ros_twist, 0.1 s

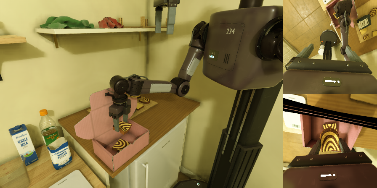R 534 -74 1038, 1 0 -100, -64 -77 0, 60. L 374 -6 1461, 0 0 -100, 0 -100 0, 110. Base. Camera 563 527 1472, -19 -89 -41, -98 20 0

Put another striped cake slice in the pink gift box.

right_twist: {linear: {x: 0.013, y: 0.000, z: -0.121}, angular: {x: 0.00, y: 0.00, z: 0.00}}
right_gripper: {position: 0.060}
left_twist: {linear: {x: 0.007, y: 0.002, z: -0.002}, angular: {x: 0.00, y: 0.00, z: 0.00}}
left_gripper: {position: 0.110}
cmd_vel: {linear: {x: 0.000, y: 0.000}, angular: {z: 0.00}}
